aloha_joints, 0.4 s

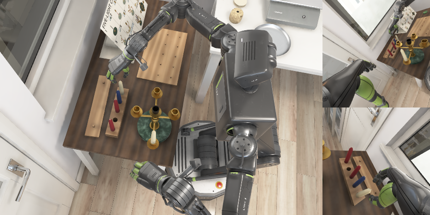R joints 78 53 -78 108 64 -61 32, 522 -175 185, 1 0 -100, 90 44 1, 37, tips 14 21 124, 24 73 126, 6 72 125, -10 40 66, -21 39 60. L joints 71 79 -27 115 108 -94 0, 361 324 399, 0 0 -100, -76 64 0, 96, tips 15 12 123, 21 -106 124, 4 -106 125, -13 -107 122, -28 -104 102. Torso joints 406. Base. Camera 382 533 1448, -4 -41 -91, -100 -1 5
[1.240, 1.379, -0.477, 2.003, 1.881, -1.638, 0.006, 1.00, 0.015, 0.012, 0.123, 0.021, -0.106, 0.124, 0.004, -0.106, 0.125, -0.013, -0.107, 0.122, -0.028, -0.104, 0.102, 1.353, 0.924, -1.369, 1.881, 1.121, -1.064, 0.567, 0.38, 0.014, 0.021, 0.124, 0.024, 0.073, 0.126, 0.006, 0.072, 0.125, -0.010, 0.040, 0.066, -0.021, 0.039, 0.060, 0.406, 0.000, 0.000, 0.000]

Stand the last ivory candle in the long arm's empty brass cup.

[1.240, 1.379, -0.477, 2.003, 1.881, -1.638, 0.005, 1.00, 0.015, 0.012, 0.123, 0.021, -0.106, 0.124, 0.004, -0.106, 0.125, -0.013, -0.107, 0.122, -0.028, -0.104, 0.102, 1.272, 0.915, -1.391, 1.864, 1.039, -0.996, 0.584, 0.38, 0.015, 0.020, 0.125, 0.024, 0.072, 0.126, 0.006, 0.073, 0.125, -0.010, 0.040, 0.066, -0.021, 0.039, 0.060, 0.406, 0.000, 0.000, 0.000]
